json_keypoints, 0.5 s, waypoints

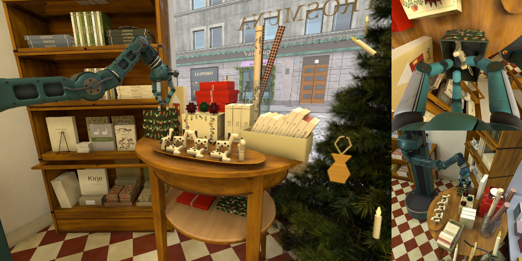R 251 631 480, -4 16 -99, -62 -78 -10, 27, tips 0 -18 153, 25 15 153, -16 9 153. Camera 760 -69 530, -43 87 -22, 90 44 -3
{"arm": {"points": [256.3, 611.8, 598.2, 265.4, 648.8, 482.0, 236.5, 612.3, 477.6], "thumb": [0.0, -17.8, 152.5], "index": [25.3, 14.6, 152.6], "middle": [-15.7, 9.0, 152.6]}}

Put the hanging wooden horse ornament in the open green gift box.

{"arm": {"points": [248.7, 584.6, 618.1, 266.1, 631.9, 503.2, 220.6, 574.8, 496.2], "thumb": [0.0, -37.4, 152.5], "index": [32.2, 18.7, 152.7], "middle": [-32.7, 18.7, 152.6]}}
